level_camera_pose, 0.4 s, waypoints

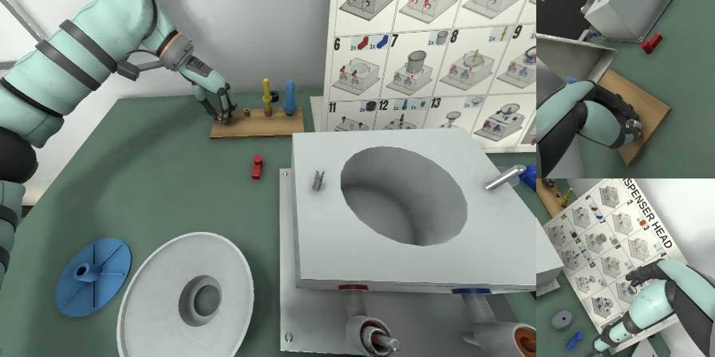R 350 66 167, 0 100 0, -29 0 96, 81, tips 13 -10 103, 18 89 104, 3 90 105. L -122 261 346, 0 100 0, -97 0 25, 7, tips 13 -28 104, 21 -47 106, 5 -47 106. Base. Camera 285, -6 83 56, 100 7 0
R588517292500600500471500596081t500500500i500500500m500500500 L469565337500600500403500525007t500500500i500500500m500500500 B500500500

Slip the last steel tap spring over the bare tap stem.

L470560336500600500403500525000t501491497i499506498m500505498
